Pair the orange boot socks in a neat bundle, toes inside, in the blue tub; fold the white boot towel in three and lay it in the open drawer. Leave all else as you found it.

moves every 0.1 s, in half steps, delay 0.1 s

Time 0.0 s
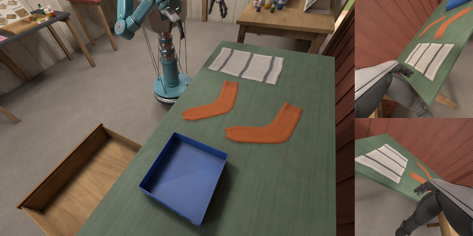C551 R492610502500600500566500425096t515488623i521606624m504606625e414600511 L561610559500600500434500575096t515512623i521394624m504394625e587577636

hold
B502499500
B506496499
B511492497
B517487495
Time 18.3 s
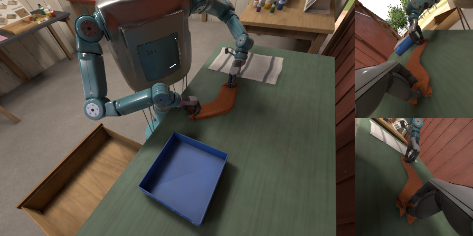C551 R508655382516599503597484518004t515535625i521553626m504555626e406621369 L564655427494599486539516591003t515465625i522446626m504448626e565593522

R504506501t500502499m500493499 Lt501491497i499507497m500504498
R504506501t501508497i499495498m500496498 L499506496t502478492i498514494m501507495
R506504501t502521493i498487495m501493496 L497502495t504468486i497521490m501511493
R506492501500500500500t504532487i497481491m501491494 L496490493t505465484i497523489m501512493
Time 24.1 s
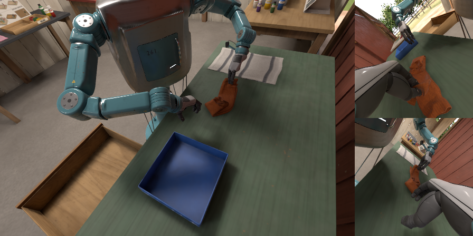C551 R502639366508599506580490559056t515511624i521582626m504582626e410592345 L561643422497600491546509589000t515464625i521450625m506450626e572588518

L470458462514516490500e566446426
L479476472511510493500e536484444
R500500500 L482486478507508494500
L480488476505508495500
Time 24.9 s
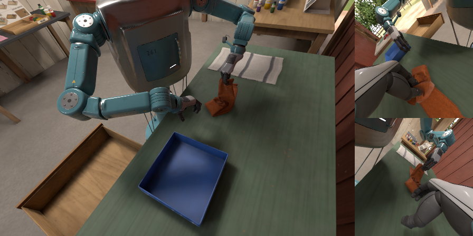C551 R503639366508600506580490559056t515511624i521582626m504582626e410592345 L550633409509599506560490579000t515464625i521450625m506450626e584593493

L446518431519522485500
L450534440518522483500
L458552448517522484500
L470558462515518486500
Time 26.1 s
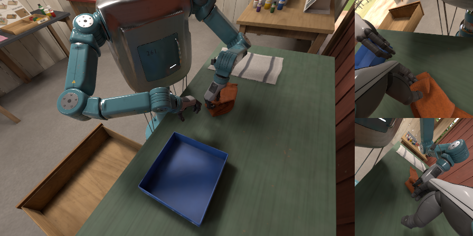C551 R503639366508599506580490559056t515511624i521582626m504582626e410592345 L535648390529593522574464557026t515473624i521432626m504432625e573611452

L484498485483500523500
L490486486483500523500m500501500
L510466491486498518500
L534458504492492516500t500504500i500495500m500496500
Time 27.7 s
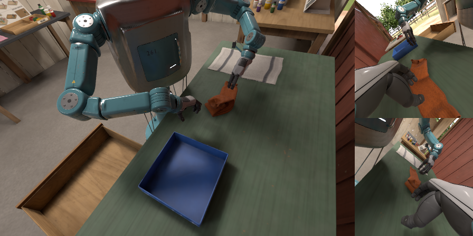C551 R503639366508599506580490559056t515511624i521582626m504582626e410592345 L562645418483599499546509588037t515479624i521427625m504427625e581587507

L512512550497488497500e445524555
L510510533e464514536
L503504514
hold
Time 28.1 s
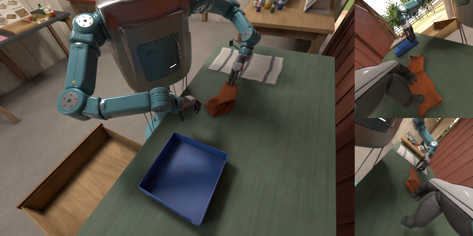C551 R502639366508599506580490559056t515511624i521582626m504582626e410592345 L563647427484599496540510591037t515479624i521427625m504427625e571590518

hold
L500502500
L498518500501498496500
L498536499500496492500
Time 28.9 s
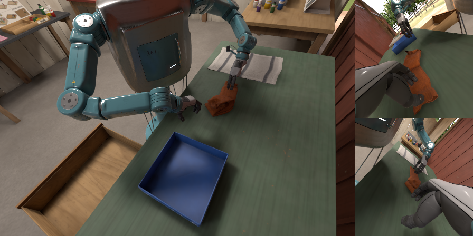C551 R503639366508599506580490559056t515511624i521582626m504582626e410592345 L563654427491599495540508591037t515479624i521427625m504427625e570592518

L500498500
L500504500
L500506500
L500506498t500499500i500501500m500501500
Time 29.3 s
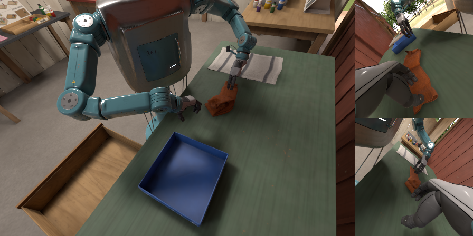C551 R503639366508599506580490559056t515511624i521582626m504582626e410592345 L563654427491600496540508591037t515479624i521427625m504427625e570592518

Lt500495500i500505500m500504500
L499500496
L499500496i500505500m500504500
L497500497t500497500i500505500m500504500
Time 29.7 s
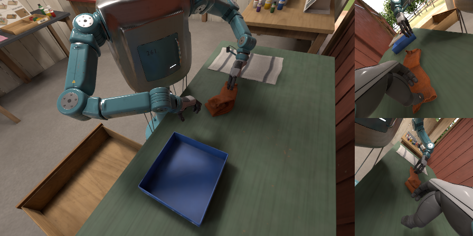C551 R503639366508599506580490559056t515511624i521582626m504582626e410592345 L563654426491599496540508591029t515475624i521431625m504430625e570592518

L497500497t500497500i500505500m500504500
L499502494t500497500i500505500m500504500
L499504494t500496500i500505500m500504500
L499504496t500496500i500505500m500504500
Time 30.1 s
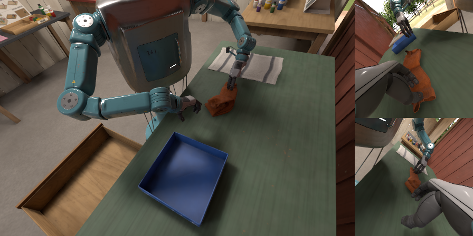C551 R502639366508599506580490559056t515511624i521582626m504582626e410592345 L563655425491599496540508591021t515472624i521437625m504435625e571592517

L497504497t500496500i500505500m500504500
L497504497t500496500i500505500m500504500
L497504495t500496500i500505500m500504500
Lt500496500i500505500m500504500
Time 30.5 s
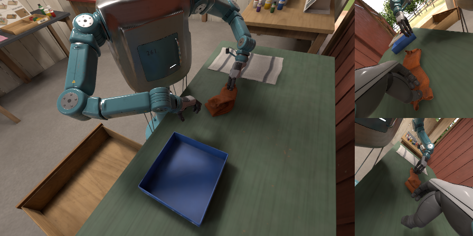C551 R502639366508599506580490559056t515511624i521582626m504582626e410592345 L562655424491600496540508591012t515468624i521443626m504440625e571593516

L499504496t500496500i500506500m500504500
L497506497t500496500i500506500m500505500
L497506495t500496500i500506499m500505500
Lt500496500i500506498m500505500
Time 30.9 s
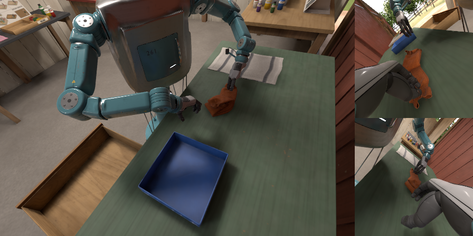C551 R502639366508599506580490559056t515511624i521582626m504582626e410592345 L562655423491600496540508591002t515464624i521449626m504445625e571593516

L499504496t500495500i500504499m500505500
L497504497m500505500
L497494495t500494500m500505500
L496482493t500493499
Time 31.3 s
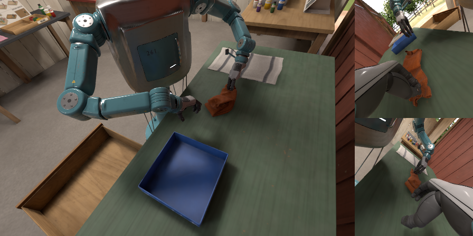C551 R502639366508599506580490559056t515511624i521582626m504582626e410592345 L561655422491600496540508591000t515462625i522451625m504450626e572594515

L495476489t500492499
L495476489t500492499i499501500
L497484495t500490497i499505498m500504498
Lt501483493i498511495m501508496
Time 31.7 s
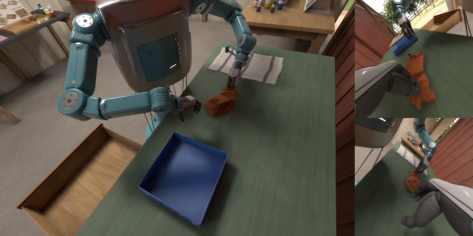C551 R502639366508599506580490559056t515511624i521582626m504582626e410592345 L560651420491600496540508591000t515460626i522450626m504450627e573593514

Lt502478490i498514494m501510495
L500500500t502477491m501509495
hold
hold
L497476495505506495500
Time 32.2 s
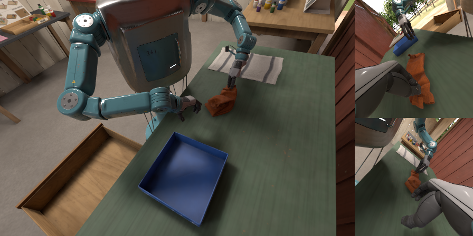C551 R503639366508599506580490559056t515511624i521582626m504582626e410592345 L560650421491599496540508591000t514460626i520453624m504452626e573592514

L490450486508514490500
L479440474512518489500
L471442466514518488500e540498435
L468452461512518489500e524532420
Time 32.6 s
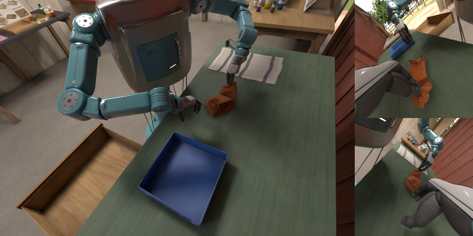C551 R502639366508600506580490559056t515511624i521582626m504582626e410592345 L557641417498600503549498587000t514460626i520453624m504452626e580588508

L462462454510518489500e511558411
L460472448512518489500
L454482439511520487500
L449494434513522486500
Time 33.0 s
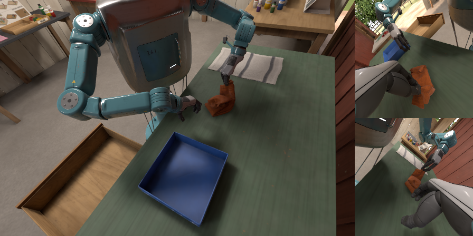C551 R503639366508600506580490559056t515511624i521582626m504582626e410592345 L550633408507599511559486580000t514460626i520453624m504452626e583598489

L447510435515522484500
L450528440513522485500
L458546448513522485500
L468556463511520487500
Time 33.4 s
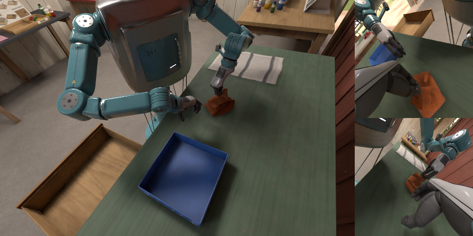C551 R502639366508600506580490559056t515511624i521582626m504582626e410592345 L540637395521596519569472567000t514460626i520454624m504451626e578607462

L483552480510514489500
L492538492507510494500t503479492i499510496m501507496
L495518495t502490496i500500499m500498498
L495506495t501506498i501487502m500486499
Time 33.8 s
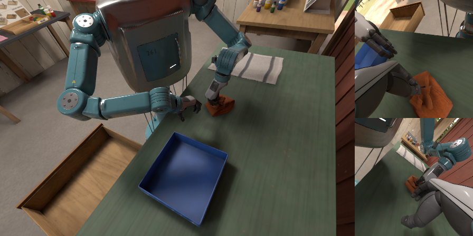C551 R503639366508600506580490559056t515511624i521582626m504582626e410592345 L536647391529593523573462557000t514460626i519453625m504451626e573611452

L495500495t501514499i501481500m500482499
L493500496498500500500t501517500i501485501m500483500
L492502494495500505500t500512500i501488500
L487502489489500513500t500505500i501495500m500497500
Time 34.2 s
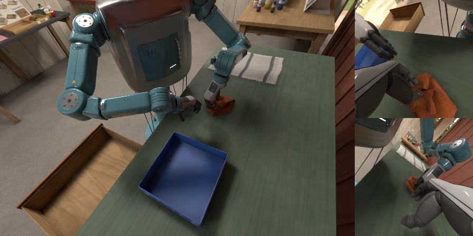C551 R503639366508599506580490559056t515511624i521582626m504582626e410592345 L535647389529593522573464558023t515473624i520435626m504433625e572611451

L484502483484500520500t500501500
L485494481483500523500
L503474481486500518500
R505500503t500496500i500504500m500504500 L527456485490496511500t500502500i500498500m500498500
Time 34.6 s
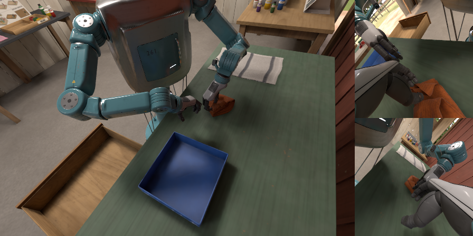C551 R503639366508599506580490559056t515511624i521582626m504582626e410592345 L532646386515598512577480561028t515475624i521432625m504432625e572613454

R515498513501500498500 L551448489493490506500
R530498521505500495500 L571456497495482503500
R543500531506500492500 L585470502495472503500
R553500538506500492500 L590484505495466505500
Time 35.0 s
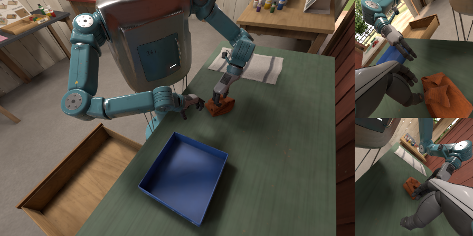C551 R507639369511599508580487559063t515508624i521585626m504586626e413593345 L543636384510599508571487569032t515477624i521430625m504430625e576609457

R556498542506500492500 L592488504493464506500
R556498542506500490500 L592488504493464504500
R555500540506500490500 L592488504493464504500
R553500540506500490500 L592490504493464504500
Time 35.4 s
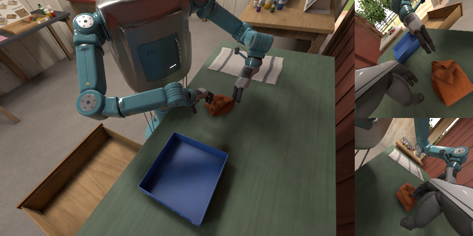C551 R519639378517598513578479558063t515508624i521585626m504586626e422597347 L563634384505600505551493586032t515477624i521430625m504430625e581604468

R553498540506502492500e543510514 L590490505493466504500
R548498536506502492500e539508515 L580490505495470503500
R537500526504500493500e528508514 L561492504496476501500
R523500517503500495500 L538496503496484501500
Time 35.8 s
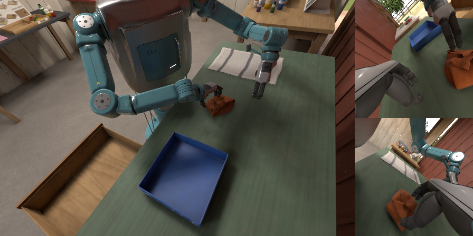C551 R530639386522596517577472557063t515508624i521585626m504586626e431599351 L581631385501600501530499595032t515477624i521430625m504430625e583601475

L517498502
R502500501
hold
hold
R508502506495500505500
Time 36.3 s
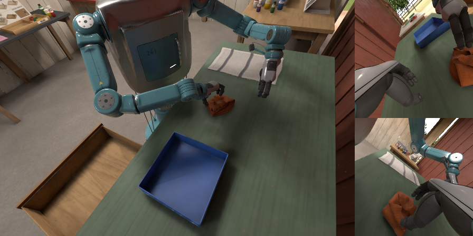C551 R532639388523596518577471557063t515508624i521585626m504586626e433600352 L584631385500600500525500597032t515477624i521430625m504430625e584600477

R518504514491500513500
R529504524484500520500
R536506528480500526500
R538508530478500528500
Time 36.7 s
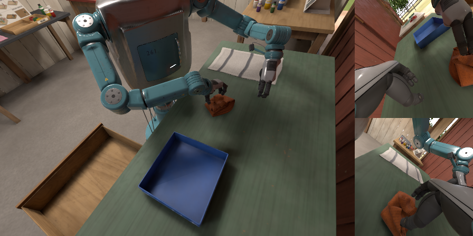C551 R536640391513599510579484559063t515508624i521585626m504586626e441597353 L584631385500600500525500597032t515477624i521430625m504430625e584600477

R538510530479500530500
R536512530478500528500
R533514527480500526500
R520522516486500518500
